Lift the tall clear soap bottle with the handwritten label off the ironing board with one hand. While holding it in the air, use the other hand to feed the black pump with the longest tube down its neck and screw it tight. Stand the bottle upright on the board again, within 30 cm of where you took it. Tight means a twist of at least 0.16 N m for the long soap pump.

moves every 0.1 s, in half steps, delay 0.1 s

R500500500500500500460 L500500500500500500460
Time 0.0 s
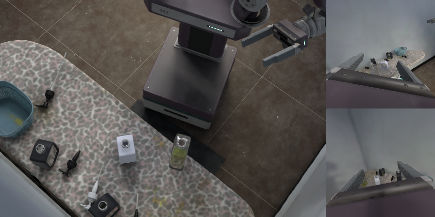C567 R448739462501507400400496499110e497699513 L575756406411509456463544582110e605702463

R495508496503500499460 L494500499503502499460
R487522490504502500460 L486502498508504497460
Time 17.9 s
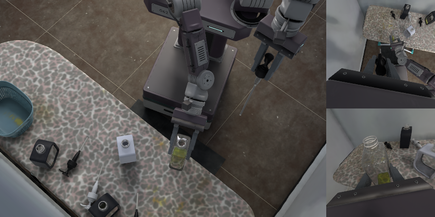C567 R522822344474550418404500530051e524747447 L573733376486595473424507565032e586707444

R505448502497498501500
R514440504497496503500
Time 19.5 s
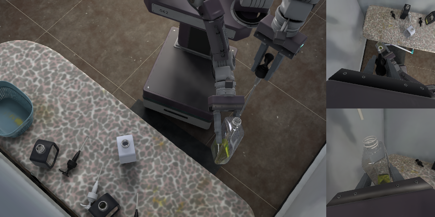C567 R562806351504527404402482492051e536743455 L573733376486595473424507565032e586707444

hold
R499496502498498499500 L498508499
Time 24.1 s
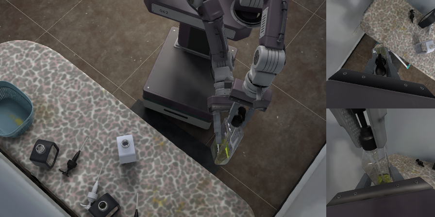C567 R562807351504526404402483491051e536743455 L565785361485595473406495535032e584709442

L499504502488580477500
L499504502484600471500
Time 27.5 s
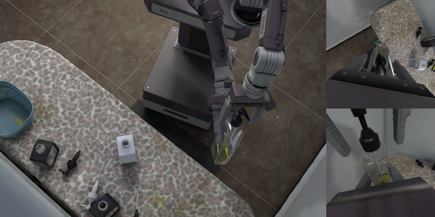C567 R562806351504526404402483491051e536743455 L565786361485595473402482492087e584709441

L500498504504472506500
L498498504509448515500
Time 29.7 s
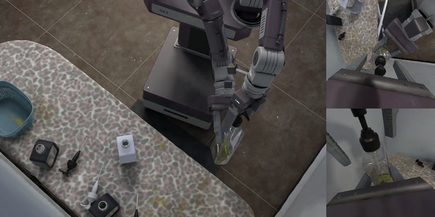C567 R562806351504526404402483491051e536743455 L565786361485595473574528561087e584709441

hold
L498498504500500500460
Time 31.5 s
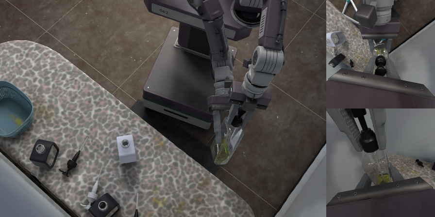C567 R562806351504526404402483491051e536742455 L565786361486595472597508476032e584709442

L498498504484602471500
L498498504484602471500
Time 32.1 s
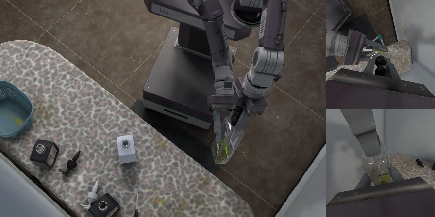C567 R562806351504527404402483491051e536742455 L565786361486595473518475405032e584709441

L500498504484602471500
L498498504485602469500
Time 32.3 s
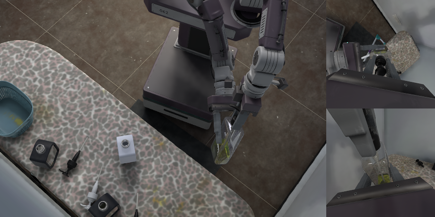C567 R562806351504526404402483491051e536742455 L565786361485595472480470407032e584709442

L498498504485602469500
L498496504487602470500
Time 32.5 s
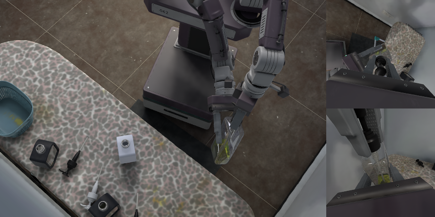C567 R562806351504526404402483491051e536742455 L565786361485595472445469422032e584709442

L500496504488594473500
L500496504488582477500
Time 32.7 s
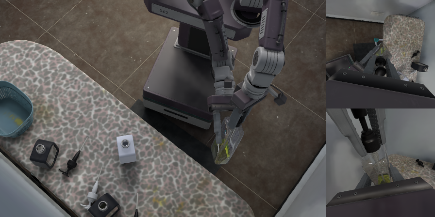C567 R562806351504527404402483491051e536742455 L565786361485595473419473449032e584709441

L500498504489566480500
L500496504492550483500
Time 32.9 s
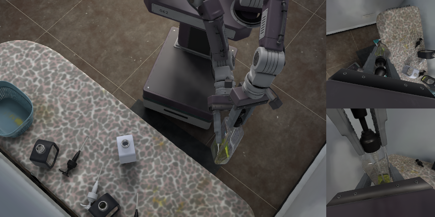C567 R562806351504526404402483492051e536742455 L565786361485595473406477473032e584709441

L500496504496530489500
hold
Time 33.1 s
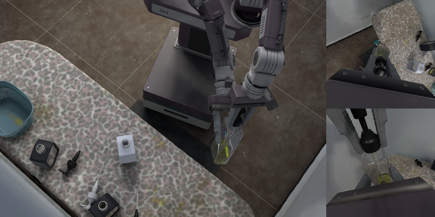C567 R562806351502526403402483493051e536743455 L565786361485595472403481487032e584709441

hold
hold
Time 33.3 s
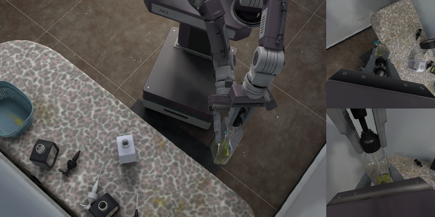C567 R562806351502526403402483494051e537743455 L565786361485595472402481489032e584709442

L499498506501506498528
hold
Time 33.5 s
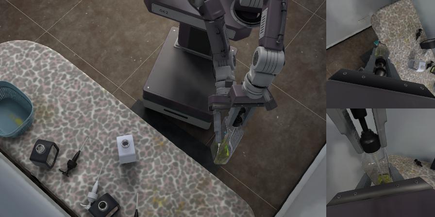C567 R562806351502526403402483494051e537743455 L565786361485595472402481489032e584709442

hold
hold
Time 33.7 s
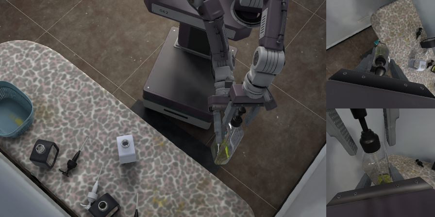C567 R562806351504526404402482491051e536743455 L565786361485595473402482490060e584709442

L500490504
L503476508
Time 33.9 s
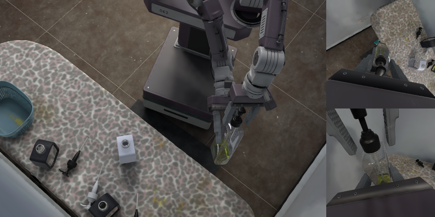C567 R562806351504526404402482491051e536742455 L565786361485595473402482491060e584709442

L507456514
L509436519
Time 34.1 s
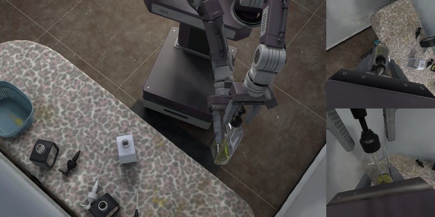C567 R562806351504526404402482491051e536742455 L565783362485595473402482491060e584708442

R493498501500504500500 L509424524
R481504498503508499500 L511420525
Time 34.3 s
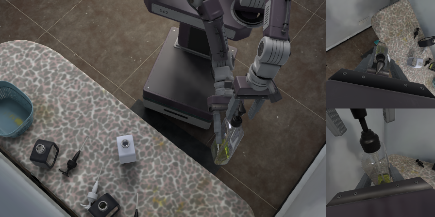C567 R562806351504526404402483491051e536742455 L566778363485595473402482491060e584707445

R463508494508512497500 L510430522
R442512492511518494500 L508448517
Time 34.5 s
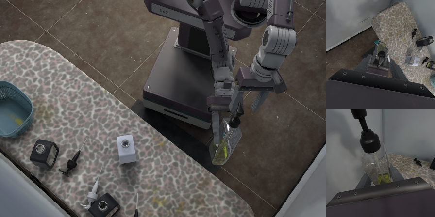C567 R561806350502527404402483493051e536743454 L567770366485595473402482491060e585706447

R423510490513524490500 L503468512
R410508491515528487500
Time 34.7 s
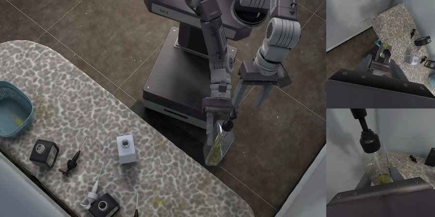C567 R553808349495533406401486500051e534742454 L568763367485595473402482491060e586705449

R401506491515530485500
R396506493515530485500
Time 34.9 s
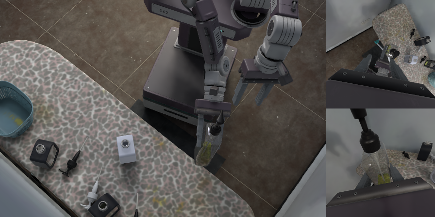C567 R543809348487538409401491510051e532741453 L568762368485595473402482491060e586705449

R402512494514528484500 L499498502
R418520492510522487500
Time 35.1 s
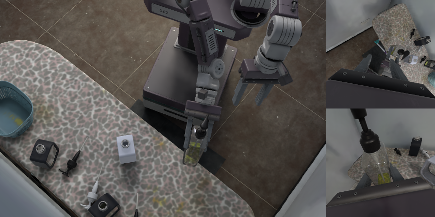C567 R532811346480545413402495520051e528740452 L568762368485595473402482491060e586705449

R443532494506516492500
R471540496502508495500
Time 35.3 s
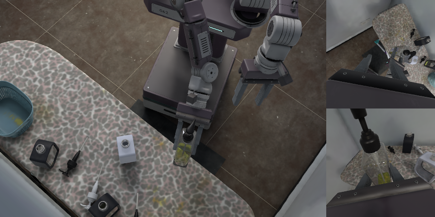C567 R525813345476549416404499527051e524740450 L568762368485595473402482491060e586705449

R490540498501504498500
R497532501
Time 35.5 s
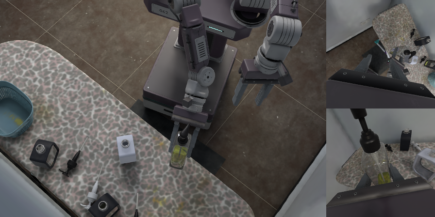C567 R523817345475550417404500529051e523743448 L568762368485595473402482491060e586705449

R499518502
R501506503
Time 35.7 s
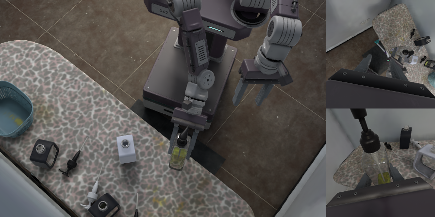C567 R522822344474550417405500530051e524746447 L568762368485595473402482491060e586705449

hold
hold
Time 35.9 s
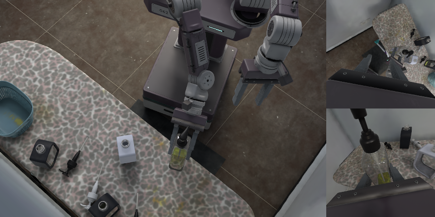C567 R522822344474550417405500530051e524747447 L568762368485595473402482491060e586705449

hold
hold
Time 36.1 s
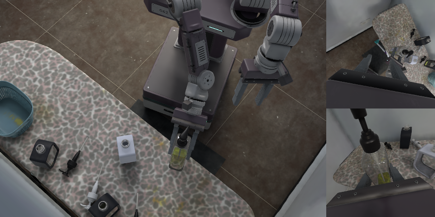C567 R523822344474550417405500530051e524747447 L568762368485595473402482491060e586705449

hold
hold
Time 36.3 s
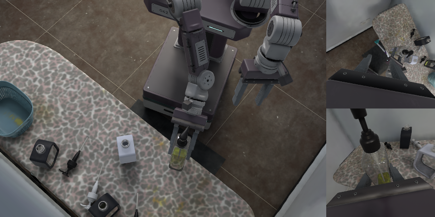C567 R523822344474550417405500530051e524747447 L568762368485595473402482491060e586705449

hold
hold
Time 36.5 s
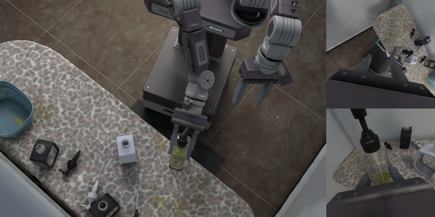C567 R523822344474550417405500530051e524747447 L568762368485595473402482491060e586705449

R499500502500500500527
hold
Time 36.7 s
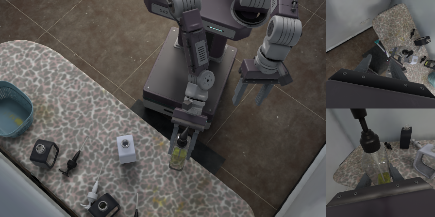C567 R523822344474550417405500530051e524747447 L568762368485595473402482491060e586705449

hold
hold
